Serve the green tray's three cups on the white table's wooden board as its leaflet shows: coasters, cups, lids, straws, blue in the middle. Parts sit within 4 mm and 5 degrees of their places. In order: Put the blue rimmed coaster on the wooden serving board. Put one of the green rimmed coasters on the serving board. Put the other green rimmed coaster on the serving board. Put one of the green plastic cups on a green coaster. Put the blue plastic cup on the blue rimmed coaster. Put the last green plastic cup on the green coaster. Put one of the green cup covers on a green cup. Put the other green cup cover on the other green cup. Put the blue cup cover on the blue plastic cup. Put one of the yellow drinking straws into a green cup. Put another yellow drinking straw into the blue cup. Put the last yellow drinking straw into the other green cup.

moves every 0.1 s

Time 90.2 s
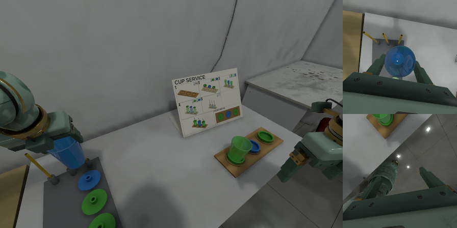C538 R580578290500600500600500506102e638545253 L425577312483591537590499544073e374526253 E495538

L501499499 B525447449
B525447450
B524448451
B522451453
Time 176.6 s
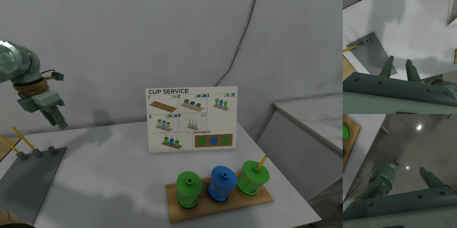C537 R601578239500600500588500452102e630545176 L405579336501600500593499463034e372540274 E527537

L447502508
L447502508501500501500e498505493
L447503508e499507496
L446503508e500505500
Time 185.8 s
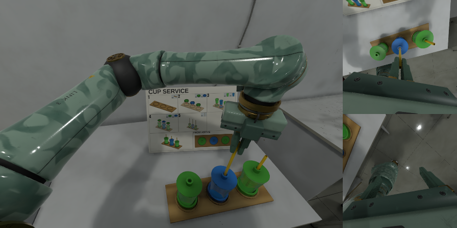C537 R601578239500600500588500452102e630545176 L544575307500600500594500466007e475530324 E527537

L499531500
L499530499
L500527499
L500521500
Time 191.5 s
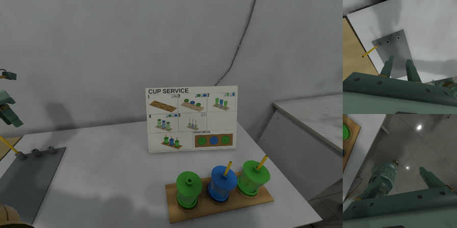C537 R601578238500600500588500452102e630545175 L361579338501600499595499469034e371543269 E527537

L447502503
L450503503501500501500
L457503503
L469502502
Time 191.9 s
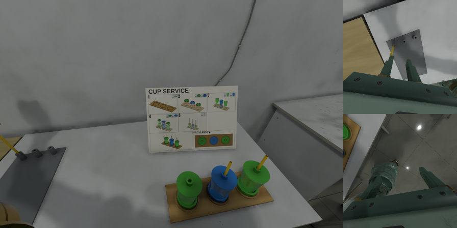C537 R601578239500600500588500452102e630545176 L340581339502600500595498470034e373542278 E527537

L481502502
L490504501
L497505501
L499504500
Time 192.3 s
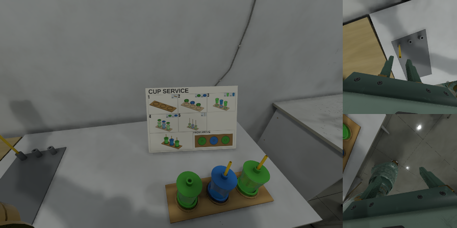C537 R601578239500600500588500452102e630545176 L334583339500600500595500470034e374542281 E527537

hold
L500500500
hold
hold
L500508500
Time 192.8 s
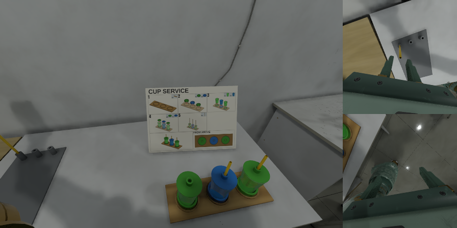C537 R601578239500600500588500452102e630545176 L334583339500600500595500470034e374542281 E527537

L500516500
L500520500e498507495
L500522499e498508495
L500520500
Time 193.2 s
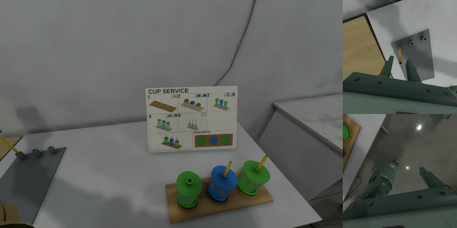C537 R601578239500600500588500452102e630545176 L334591339500600500595500470034e374544279 E527537

L500515500500499500473
L500508500
hold
hold
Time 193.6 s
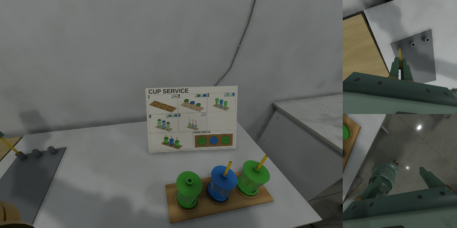C537 R601578239500600500588500452102e630545176 L334596339500600500595500470007e374545279 E527537

hold
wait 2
L500494499
L500488499
L500483499
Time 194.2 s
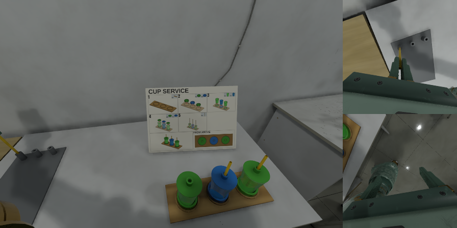C537 R601578239500600500588500452102e630545176 L334594339500600500596500470008e374544279 E527537

L500479500500501500500
L500475500
L503474499
L517477496
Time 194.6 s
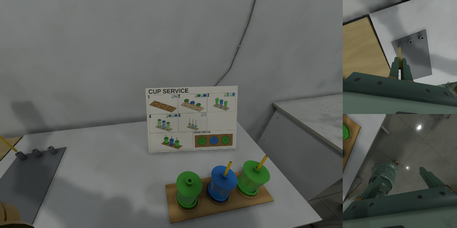C537 R601578239500600500588500452102e630545176 L336582339500600500595500470008e374542280 E527537

L532482494
L543487492e492504477
L550492491e494504476
L552495491499501499500e495497482
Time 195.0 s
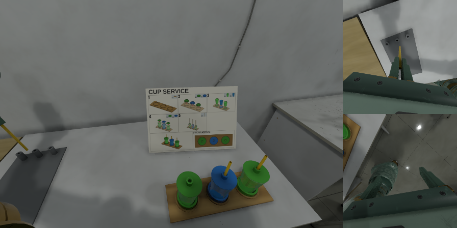C537 R601578239500600500588500452102e630545176 L356577336499600501595502470008e371544270 E527537

L553495492e497495486
L554494492e498494491
L553494492e499493495
L553493493e500493500
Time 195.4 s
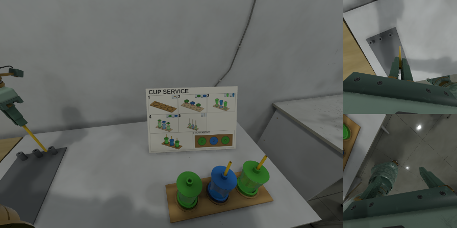C537 R601578239500600500588500452102e630545176 L379575334499600501595502469008e370542265 E527537

L553493493
L553493493499501499500
L554492494
L553491494e505495520
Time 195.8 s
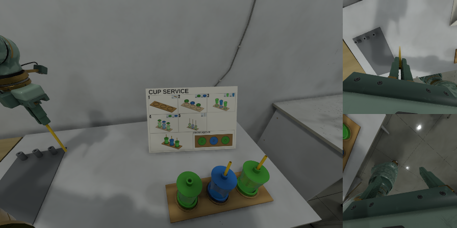C537 R601578239500600500588500452102e630545176 L402571331499600501595502469008e371537269 E527537

L553491493e507499525
L553491493499501499500
L553491492
L553491491
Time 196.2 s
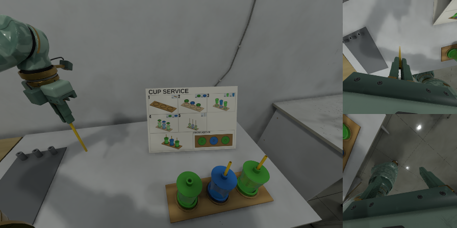C537 R601578239500600500588500452102e630545176 L425567329499600501595501468008e374536281 E527537

L550492491
L535495494499501498500
L520497496499501499500
L512498497
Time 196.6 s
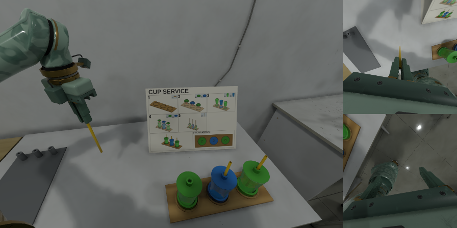C537 R601578239500600500588500452102e630545176 L439565326500600501594500467008e381538293 E527537

Re500500501 L511497497e505495507
Re500500501 L510496497e505491506
Re500500501 L510496497e505489506
Re501500500 L510497497499500501500e505488506
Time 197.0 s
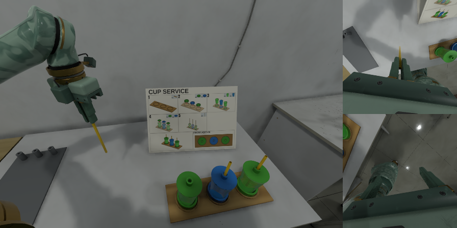C537 R601578239500600500588500452102e630545176 L444565325500600500594500467008e383537297 E527537

L511497497
L511497497
L521498494
L538496490
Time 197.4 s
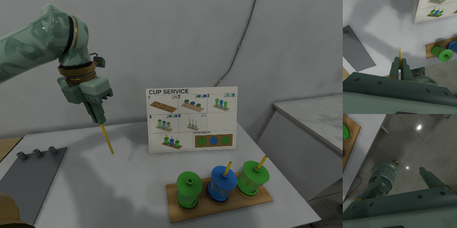C537 R601579239500600500588500452102e630545176 L452564324500600500594500467008e387533301 E527537

L549494487
L552494485e535474527
L550496484500501500500e538475525
L549497483
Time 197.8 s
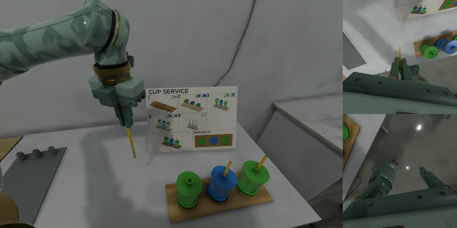C537 R601578239500600500588500452102e630545176 L475562317499600500594501466008e402522313 E527537

L550498482
L551498481
L550498480
L549498479
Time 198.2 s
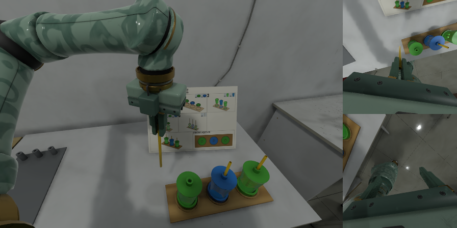C537 R601578239500600500588500452102e630545176 L494561310499600500594501466008e424514322 E527537

L547498480
L543499481e547493504
L533499484e536497502
L521499490e522498500
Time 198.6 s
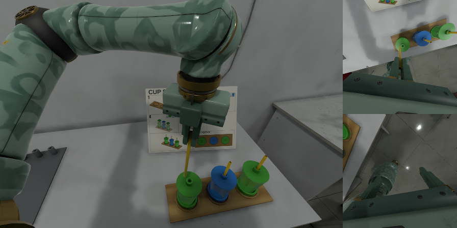C537 R601578239500600500588500452102e630545176 L513561302499600500594501466008e444509323 E527537

L511501495e512502501
L504504498e505505502
L501505499e500504502
L500503500
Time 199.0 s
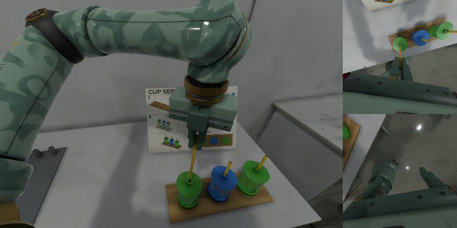C537 R601578239500600500588500452102e630545176 L515562301500600500594500466008e447510324 E527537

hold
L499500499
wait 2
L500500500
L500504501
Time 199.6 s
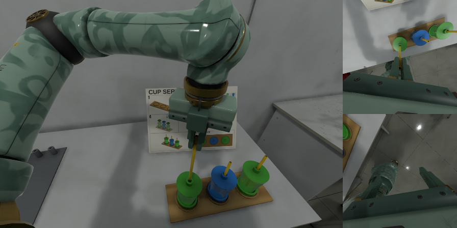C537 R601578239500600500588500452102e630545176 L515563301500600500594500466008e447511324 E527537

L501509501
L501510501
L500510500
L499510500
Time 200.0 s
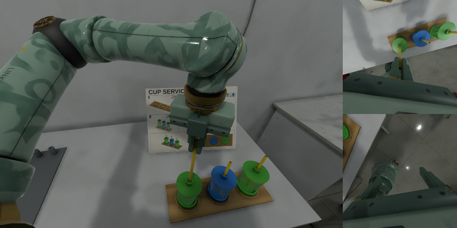C537 R601578239500600500588500452102e630545176 L516567302500600500594500466008e448513325 E527537

L499512500
L500519500
L500526500
L500530500
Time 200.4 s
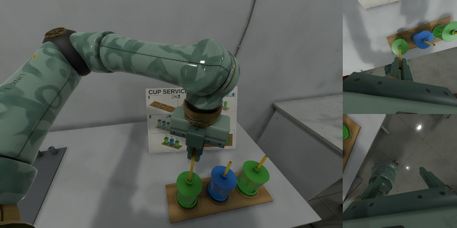C537 R601578239500600500588500452102e630545176 L516576302500600500594500466008e448519327 E527537

L500531500
L500530499e502525506
L500528499
L499521500
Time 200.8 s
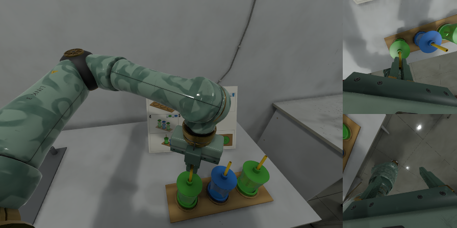C537 R601578239500600500588500452102e630545176 L516588301500600500594500466008e450529329 E527537

L499515500
L500511500
L500509500
hold
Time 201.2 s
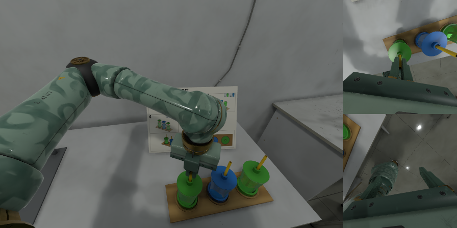C537 R601578239500600500588500452102e630545176 L516595302500600500594500466008e450532330 E527537

hold
hold
L499499499
L499497498
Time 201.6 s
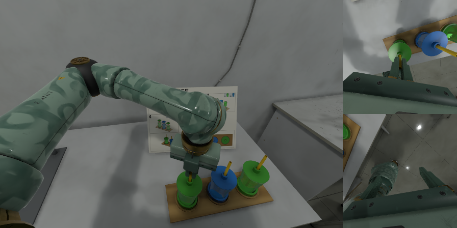C537 R601578239500600500588500452102e630545176 L516595301500600500594500466008e450532330 E527537

L499497498
hold
L500500499
L500501499500500501517
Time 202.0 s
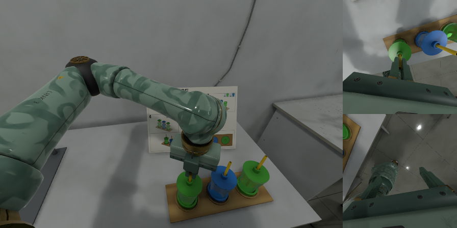C537 R601578239500600500588500452102e630545176 L516594301500600500594500466008e450532330 E527537

hold
L500500500
hold
L499498500
L499490499
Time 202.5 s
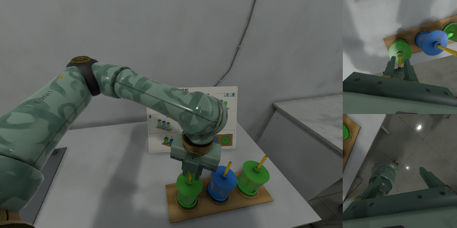C537 R601578239500600500588500452102e630545176 L516595301499600500594500466025e450532330 E527537

L500479499
L500470499
L502465498
L512465491
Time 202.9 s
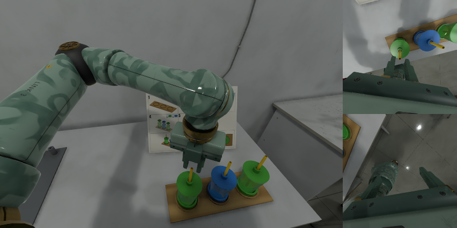C537 R601578239500600500588500452102e630545176 L516582301500600500594500466025e450522328 E527537

L524467483500500500540e527476491
L530471479500500500540e534479488
L530475480500501500540e532481487
L522482485500501500515e524486489
